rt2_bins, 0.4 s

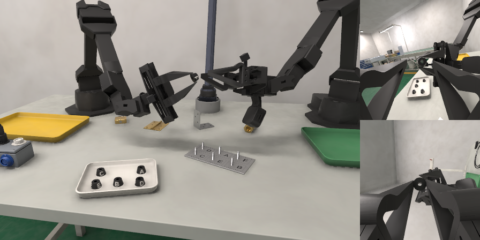R 412 -20 200, 17 88 44, 9 43 -90, 21. L 404 22 206, 39 -91 12, -87 -40 -30, 44. Camera 976 51 304, -93 -16 -34, -17 99 0

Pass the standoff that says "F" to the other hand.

0 128 128 128 128 128 128 189 129 119 127 125 129 131 85
